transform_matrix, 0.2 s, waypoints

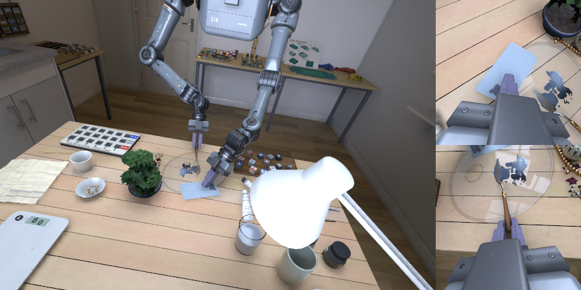R 435 -20 20, 58 14 -80, 29 -96 5, 16. L 652 82 21, 50 -38 -77, -61 -79 -1, 0. Base. Camera 1187 164 616, -80 -9 -59, -21 97 13
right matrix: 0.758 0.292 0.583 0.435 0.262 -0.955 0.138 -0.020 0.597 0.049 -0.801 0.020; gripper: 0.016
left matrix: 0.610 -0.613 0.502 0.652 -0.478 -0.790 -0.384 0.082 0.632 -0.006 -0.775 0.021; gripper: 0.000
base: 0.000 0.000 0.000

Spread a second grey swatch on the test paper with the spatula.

right matrix: 0.730 0.295 0.617 0.451 0.269 -0.953 0.138 -0.048 0.629 0.065 -0.775 0.020; gripper: 0.000
left matrix: 0.616 -0.612 0.497 0.650 -0.479 -0.791 -0.381 0.082 0.626 -0.003 -0.780 0.017
